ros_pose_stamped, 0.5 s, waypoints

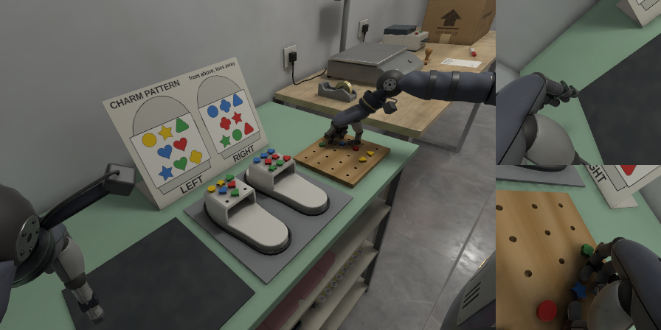R 532 -380 12, 2 2 -100, 79 61 3, 16, tips 17 25 106, 17 69 108, 7 44 74, -10 40 66, -21 39 59. L 482 356 174, 0 0 -100, -100 -2 0, 96, tips 15 12 123, 21 -103 125, 4 -106 126, -13 -107 121, -28 -104 102. Camera 158 303 491, 64 -50 -58, -67 -74 -10
right_pose: {position: {x: 0.5321, y: -0.3803, z: 0.0124}, orientation: {x: 0.440, y: 0.898, z: 0.013, w: 0.005}}
right_gripper: {position: 0.0164}
right_thumb: {thumb_x: 0.0169, thumb_y: 0.0249, thumb_z: 0.1059}
right_index: {index_x: 0.0173, index_y: 0.0687, index_z: 0.1075}
right_middle: {middle_x: 0.0066, middle_y: 0.0439, middle_z: 0.0743}
right_ring: {ring_x: -0.0096, ring_y: 0.0404, ring_z: 0.0659}
right_little: {little_x: -0.0214, little_y: 0.0391, little_z: 0.0593}
left_pose: {position: {x: 0.4819, y: 0.3559, z: 0.1745}, orientation: {x: 0.713, y: -0.702, z: 0.000, w: 0.001}}
left_gripper: {position: 0.0960}
left_thumb: {thumb_x: 0.0147, thumb_y: 0.0124, thumb_z: 0.1229}
left_index: {index_x: 0.0206, index_y: -0.1033, index_z: 0.1250}
left_middle: {middle_x: 0.0036, middle_y: -0.1064, middle_z: 0.1259}
left_ring: {ring_x: -0.0127, ring_y: -0.1070, ring_z: 0.1213}
left_little: {little_x: -0.0279, little_y: -0.1042, little_z: 0.1023}

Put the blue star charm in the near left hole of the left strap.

right_pose: {position: {x: 0.5322, y: -0.3807, z: 0.0119}, orientation: {x: 0.441, y: 0.898, z: 0.013, w: 0.005}}
right_gripper: {position: 0.0091}
right_thumb: {thumb_x: 0.0179, thumb_y: 0.0296, thumb_z: 0.1060}
right_index: {index_x: 0.0172, index_y: 0.0637, index_z: 0.1075}
right_middle: {middle_x: 0.0066, middle_y: 0.0439, middle_z: 0.0736}
right_ring: {ring_x: -0.0096, ring_y: 0.0405, ring_z: 0.0659}
right_little: {little_x: -0.0212, little_y: 0.0392, little_z: 0.0593}
left_pose: {position: {x: 0.4817, y: 0.3560, z: 0.1745}, orientation: {x: 0.713, y: -0.702, z: 0.000, w: 0.001}}
left_thumb: {thumb_x: 0.0145, thumb_y: 0.0117, thumb_z: 0.1226}
left_index: {index_x: 0.0207, index_y: -0.1046, index_z: 0.1247}
left_middle: {middle_x: 0.0037, middle_y: -0.1066, middle_z: 0.1258}
left_ring: {ring_x: -0.0126, ring_y: -0.1072, ring_z: 0.1212}
left_little: {little_x: -0.0278, little_y: -0.1043, little_z: 0.1022}
